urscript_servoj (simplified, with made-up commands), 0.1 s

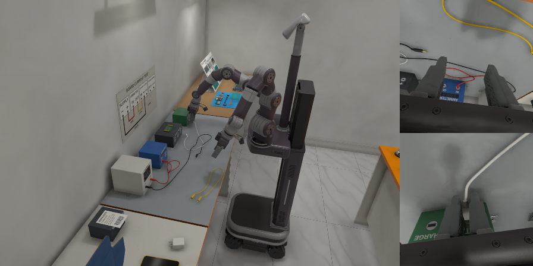R joints -1 54 -2 85 0 33 1, 577 -183 842, 16 0 -99, 0 100 0, 15. L joints 50 -10 25 135 55 23 -100, 289 352 958, 42 0 -91, 0 100 -1, 59. Torso joints 653. Base. Camera 48 1699 1869, 21 -84 -50, -97 -25 2
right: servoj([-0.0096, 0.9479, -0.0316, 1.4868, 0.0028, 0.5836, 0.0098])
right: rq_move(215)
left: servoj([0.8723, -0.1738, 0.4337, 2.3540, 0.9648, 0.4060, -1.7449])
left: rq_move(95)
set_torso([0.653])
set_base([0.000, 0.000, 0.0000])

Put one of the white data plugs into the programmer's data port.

right: servoj([-0.0089, 0.9710, -0.0413, 1.4486, 0.0000, 0.5889, 0.0138])
right: rq_move(255)
left: servoj([0.8666, -0.1699, 0.4314, 2.3526, 0.9628, 0.4030, -1.7381])
